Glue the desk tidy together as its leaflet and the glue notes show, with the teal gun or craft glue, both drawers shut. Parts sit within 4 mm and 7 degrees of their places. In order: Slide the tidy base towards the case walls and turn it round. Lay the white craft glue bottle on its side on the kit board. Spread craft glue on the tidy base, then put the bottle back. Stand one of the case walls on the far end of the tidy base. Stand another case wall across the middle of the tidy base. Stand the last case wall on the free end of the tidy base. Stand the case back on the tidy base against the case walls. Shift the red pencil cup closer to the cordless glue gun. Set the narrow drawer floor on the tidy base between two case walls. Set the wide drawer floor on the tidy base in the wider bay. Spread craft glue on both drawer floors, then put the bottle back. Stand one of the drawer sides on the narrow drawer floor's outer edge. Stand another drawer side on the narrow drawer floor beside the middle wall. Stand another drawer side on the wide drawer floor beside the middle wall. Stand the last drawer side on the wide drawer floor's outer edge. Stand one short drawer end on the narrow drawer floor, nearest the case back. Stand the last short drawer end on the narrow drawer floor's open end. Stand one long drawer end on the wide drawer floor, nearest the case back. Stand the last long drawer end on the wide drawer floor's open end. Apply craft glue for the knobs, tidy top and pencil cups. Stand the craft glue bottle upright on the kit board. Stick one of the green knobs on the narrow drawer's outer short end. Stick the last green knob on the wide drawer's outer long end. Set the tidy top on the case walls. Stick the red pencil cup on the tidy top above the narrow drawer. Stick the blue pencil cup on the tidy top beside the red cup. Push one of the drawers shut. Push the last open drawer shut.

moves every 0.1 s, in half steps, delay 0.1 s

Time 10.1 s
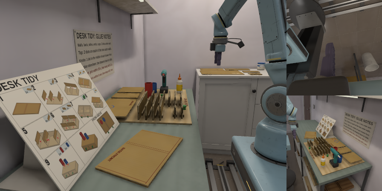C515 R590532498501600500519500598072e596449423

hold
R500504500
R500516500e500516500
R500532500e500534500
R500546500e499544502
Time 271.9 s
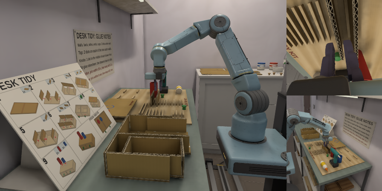C515 R519569522499600499401499516015e595486523

R496538500e485516520
R493526501
R495514502
hold
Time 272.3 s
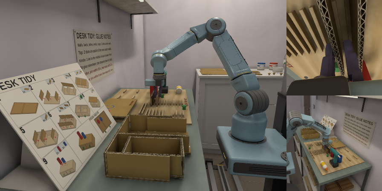C515 R518577522499600499401500516015e592489527

R500500500
R500500500500500500485
hold
R500500500
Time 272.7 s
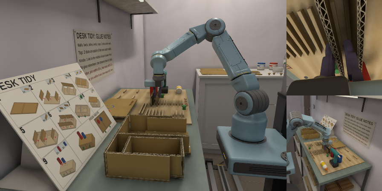C515 R518578522499600499401499516015e591489527

hold
hold
hold
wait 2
R500478500
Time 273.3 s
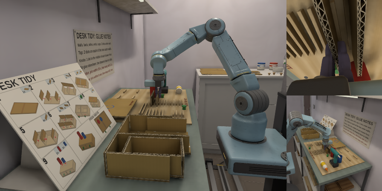C515 R518578522499600499401500516006e591489527

R500458496
R498444479
R492442460
R487444433
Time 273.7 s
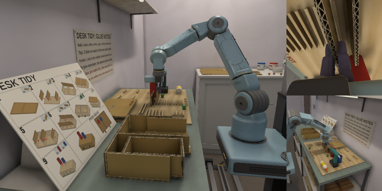C515 R517568519499600499401499516006e594485521

R484456413
R481468402e480490465
R481474398e474496467
R481482398e470498467
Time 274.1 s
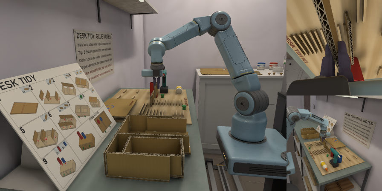C515 R514560503499600499401499516006e591483514

R481484393
R481488396
R481492398
R480494395
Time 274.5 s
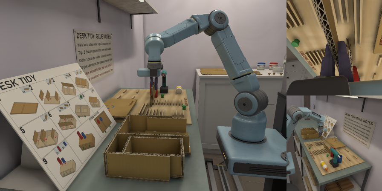C515 R510556480500600499401500516006e584482506

R480496395
R481496398
R481498396e446520461
R481500393
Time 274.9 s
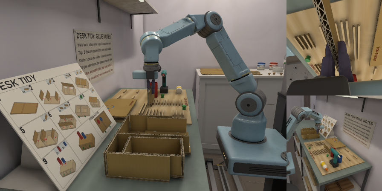C515 R505555457500600499401500516006e574485498

R481502396
R480504395
R481506398
R482510403
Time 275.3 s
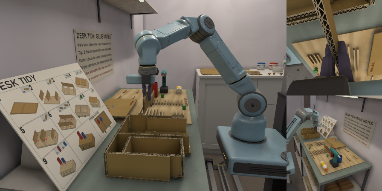C515 R501556434500600499401500516006e562490486

R484512413
R487514433
R492514458e477522475
R497506480
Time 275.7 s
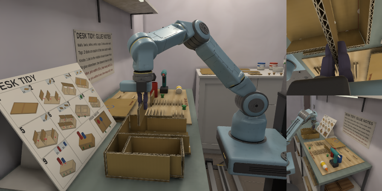C515 R497559415501600500401501516006e554496474

hold
R500500500
hold
hold
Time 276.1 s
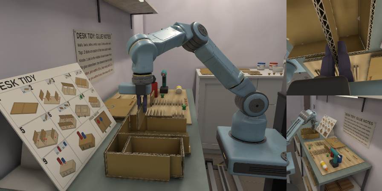C515 R497559413500600500401500516006e552498472

hold
R500516500
R500534500498500499500
R500544500
R500546500
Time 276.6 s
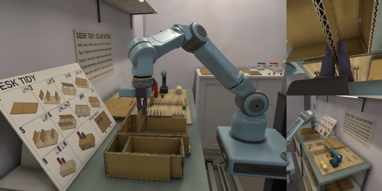C515 R497563413501600499401501516006e551499473

R502546501
R504544502
R506532501
R506522501
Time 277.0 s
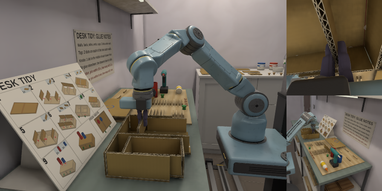C515 R497573413501600499401501516006e548501474

R503514499
R500510500
R500506500
hold
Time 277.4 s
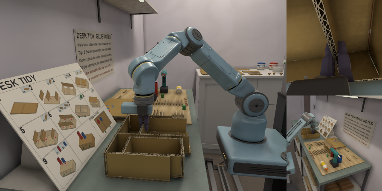C515 R498577413501600499401501516006e547502474

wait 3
R500502500500500500510
R500502500500500500509
hold
hold
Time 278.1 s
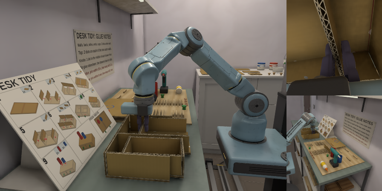C515 R498577413501600499401501516015e547502474

R503500499
R504500500
R504500500
hold
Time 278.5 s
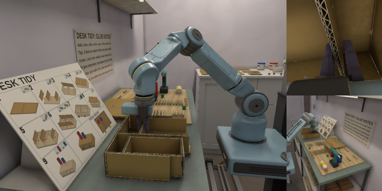C515 R498577413501600499401501516015e548502474

hold
hold
R500478500
R500458500
